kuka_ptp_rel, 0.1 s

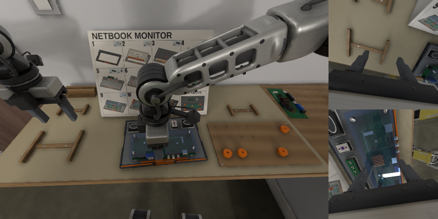R joints 107 5 -109 110 -79 68 1, 311 37 903, 0 0 -100, -99 -16 0, 77. L joints 127 79 -122 124 -82 90 52, 338 326 964, 0 0 -100, 15 -99 0, 70. Torso joints 382. Base. Head 4 47. Camera 119 5 1255, 68 4 -73, 7 -100 0

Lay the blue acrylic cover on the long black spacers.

R: PTP_REL {A1 0.05, A2 -0.08, A3 0.02, A4 -0.03, A5 0.05, A6 0.09, A7 0.01}
R: GRIP(91.9)
